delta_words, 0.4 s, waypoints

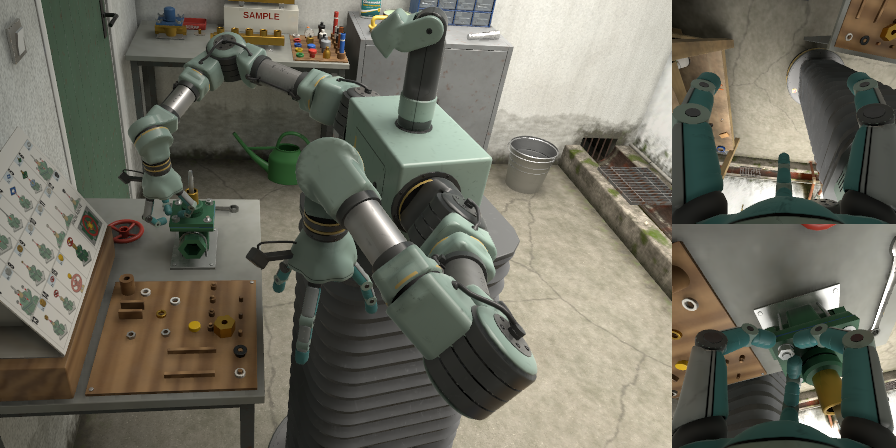R -330 856 1192, 8 99 10, 62 -13 78, 27, tips 0 -19 132, 17 10 132, -14 23 132. L 25 601 630, 0 100 0, -73 0 69, 142, tips 0 82 147, 71 -41 147, -71 -41 147. Base. Camera 967, 5 57 82, 100 -9 0

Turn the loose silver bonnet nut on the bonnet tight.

R right 31 down 1 away 6 tipaway 0 close 4t500499500i500500500m496486501 L left 2 down 1 near 3 tipaway 0 B501500502
